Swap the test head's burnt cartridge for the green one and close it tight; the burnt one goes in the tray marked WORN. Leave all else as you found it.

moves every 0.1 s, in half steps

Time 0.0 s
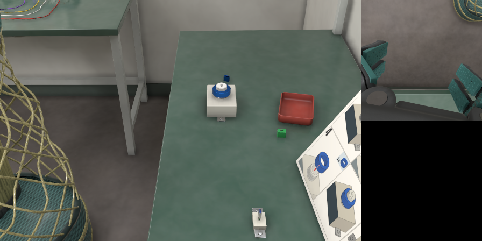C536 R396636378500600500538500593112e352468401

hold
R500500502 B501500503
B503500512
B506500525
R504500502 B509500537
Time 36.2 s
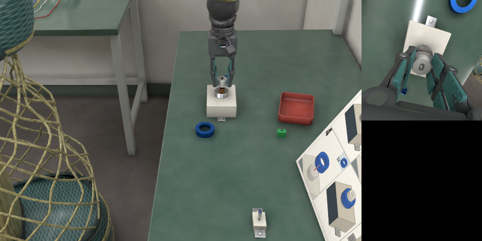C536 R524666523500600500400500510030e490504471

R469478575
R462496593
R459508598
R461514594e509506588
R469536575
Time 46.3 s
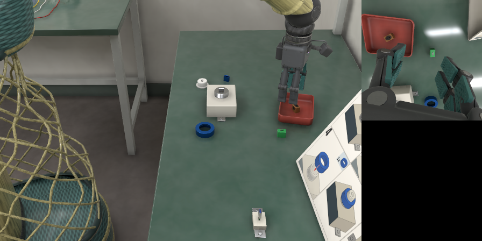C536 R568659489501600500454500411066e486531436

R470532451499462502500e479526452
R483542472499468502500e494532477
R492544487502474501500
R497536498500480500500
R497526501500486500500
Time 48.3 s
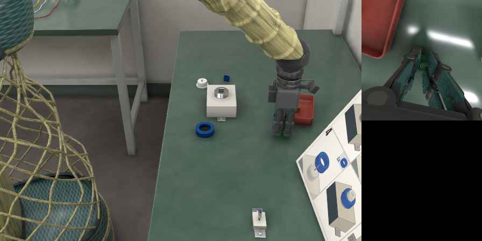C536 R563685482500600500484500401014e487546434

hold
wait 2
R500478500498510499500
R500456500498522499500
R499434502500532500500
R496420502500540500500e482454481
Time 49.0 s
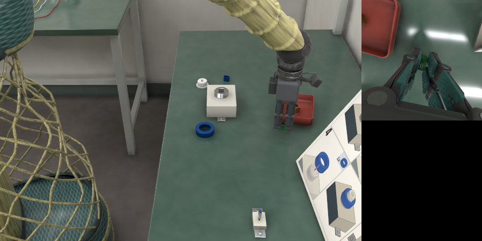C536 R563677482500600500470500405014e486540433

R488410511500546500500
R476412522500550500500
R456438545499552502500
R440466565499554502500e498452518
R431488574500552500500
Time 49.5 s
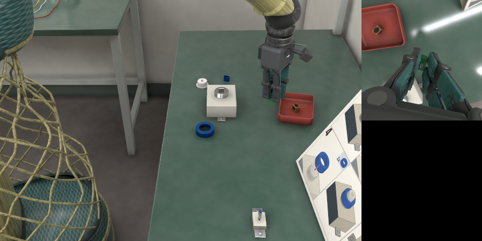C536 R554658491501600500430500429014e482525431

R428498575500552500500
R428500575500552500500
R429498573502550501500e512466547
R431500572502550501500e511470545
R436502568500548500500e514470555
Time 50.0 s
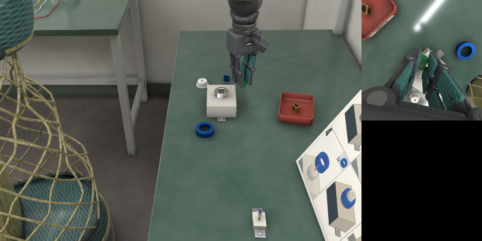C536 R535658511501600500405501470014e484514444

R444510559500542500500
R454520551502538501500
R469532532502532501500
R483538515500524500500
R494534506500518500500
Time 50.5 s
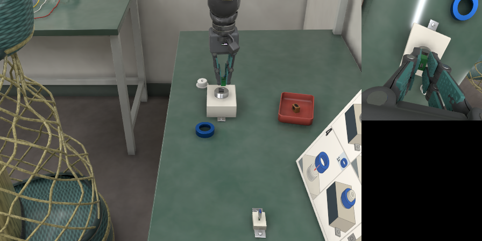C536 R524665522500600500400500503014e489511458

R498524503500514500500
R499512502
hold
hold
R500500500
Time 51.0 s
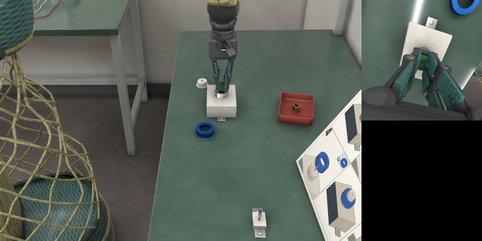C536 R524668522500600500400500509014e490512460

R500504500
R500506500e501512491
R500508500e502512494
R500508500e503508499
R502508501e503504502
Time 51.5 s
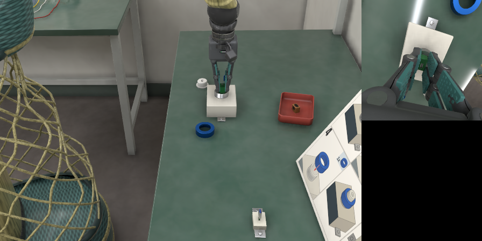C536 R524670522500600500400500509014e491514460

R502512501e504506505
R502514501e504508505
R502500501
hold
R500502500
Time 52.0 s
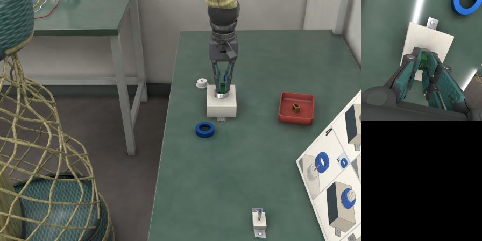C536 R525670522500600500400500509014e491514460

hold
hold
hold
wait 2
R500504500
hold
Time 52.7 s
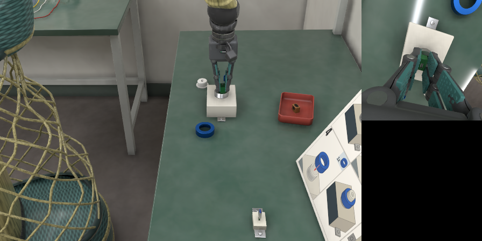C536 R525670522500600500400500509014e491514460

hold
R498506499
R497506501
R499504502
R501504503
hold
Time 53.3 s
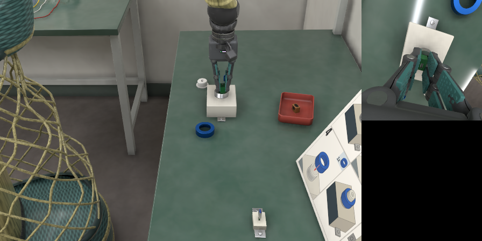C536 R525670522500600500400500509014e491514460

R502506501
R503506499
R502504497
hold
R499506497
R498506496
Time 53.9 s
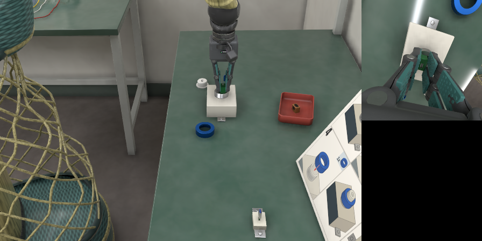C536 R525670522500600500400500509014e491514460

hold
R495504497
R494504498
R496506499
R496506502
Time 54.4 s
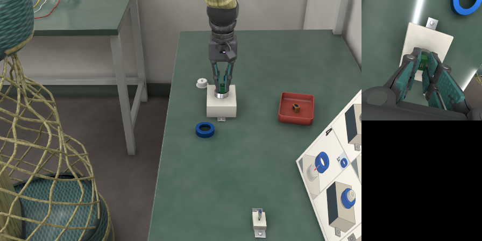C536 R524670522501600500400501509014e491514460

R495506504
hold
R501504503
R503502499
hold
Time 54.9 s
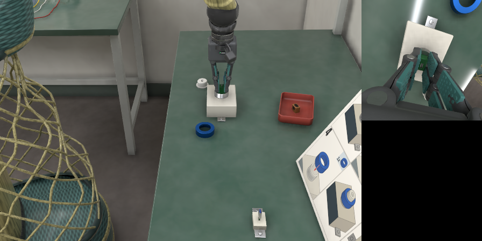C536 R524671522500600500400500509014e491515461

R500502500
R500506500500500500500
R500508500
R500508500502500501500
R499506502
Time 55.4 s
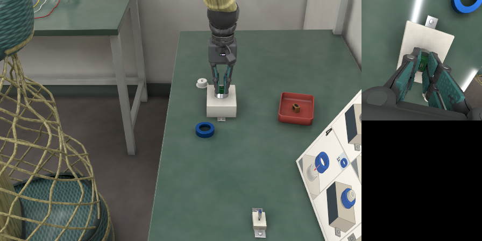C536 R524672522499600500400499509014e492516460

R499506502
R499508502499500502500
R499510502
hold
R500508500
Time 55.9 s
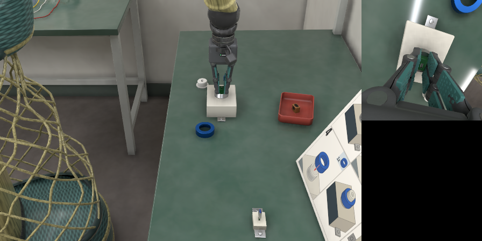C536 R524672522499600500400499509014e492516460

hold
R498506499
R500500500
hold
hold
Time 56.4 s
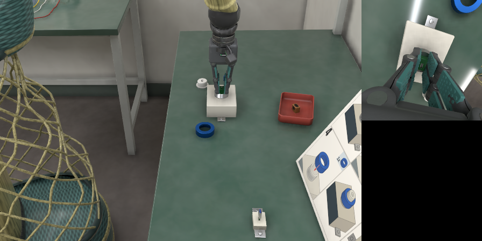C536 R524672522498600500400498509014e492516460

hold
hold
R502500501500500500518
hold
hold
R499500502
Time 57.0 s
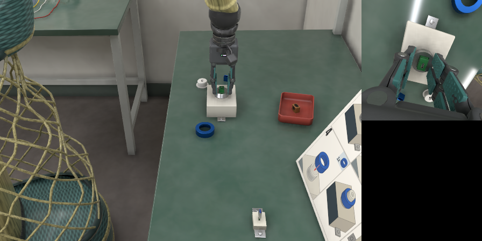C536 R524672522498600500400498509032e492516460

R497500501500500500534
R497486501
R498464503
R491458525
R477468557e502474537
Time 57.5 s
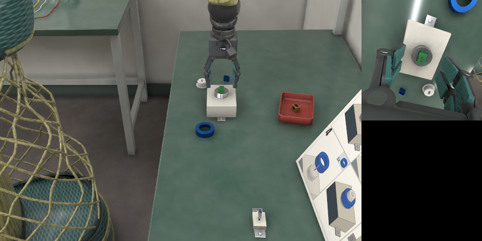C536 R523667524499600501400498509066e490512460

R465484585498500499500e510480564
R460496596e514488584
R462504593e514492587
R466506580501500498500e511496577
R471514565e511504567
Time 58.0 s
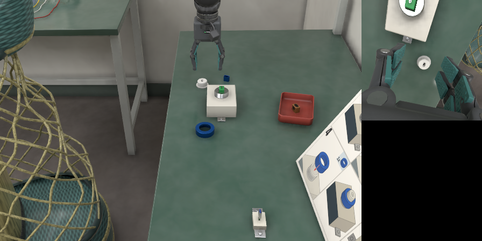C536 R515665545499600500400499509066e493509481

R478524550e511514555
R489528531e511520538
R495528511e507520522
R499520502e505514511
Re502506504
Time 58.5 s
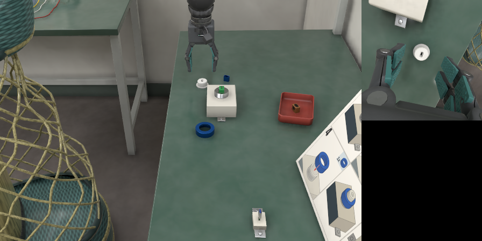C536 R511672555500600500400499509066e496513491

hold
hold
R500514500498502499480
R500530500e508522513
R499542502500502500500
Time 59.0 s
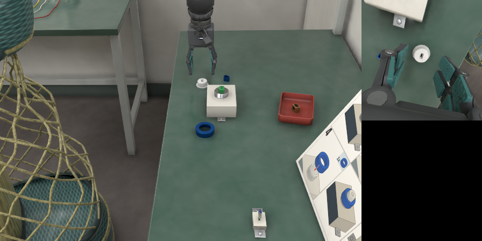C536 R511675555500600500400500510048e497515493

R500544500
R498540499
R499532502
R499524502
R500516500
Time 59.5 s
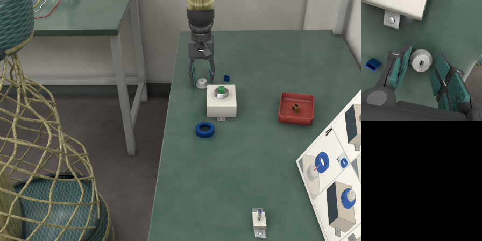C536 R511685555500600500401500510046e499522497

R500508500
hold
hold
R500500500500500500474
hold
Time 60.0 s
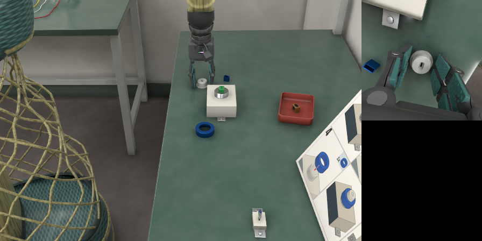C536 R511686555500600500401500510042e499523498

hold
hold
hold
hold
R498480499
R498458499e492470480
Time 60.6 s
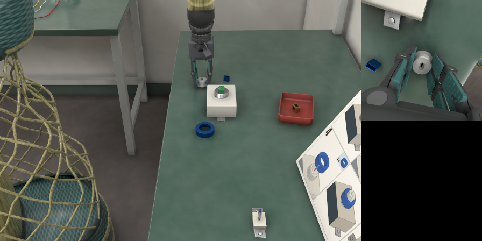C536 R511684555500600500401500510030e499522497

R499434502e487456469
R499420497e481446463
R506416484e478444447
R513420466e476452431
R524446439e481472417
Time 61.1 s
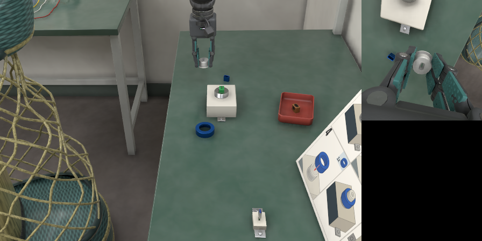C536 R513663549500600500401500510030e493508485

R534476417e484492412
R537494412500498500500e486504416
R536498418e487508426
R531498429e488508439
R524502439e490510450
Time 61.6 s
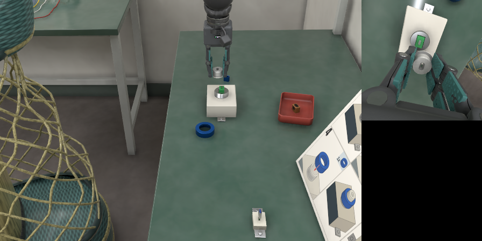C536 R522661528500600501400500509030e489508463

R518514455
R513526470
R506528487
R501520498
R499510502
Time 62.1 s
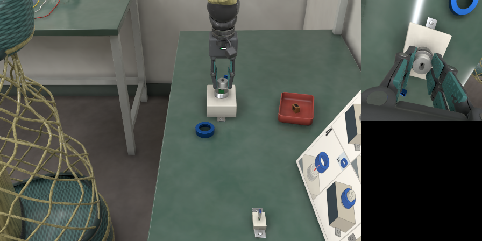C536 R524667522500600500400500509030e490512459

hold
hold
hold
hold
R499504502499500502500
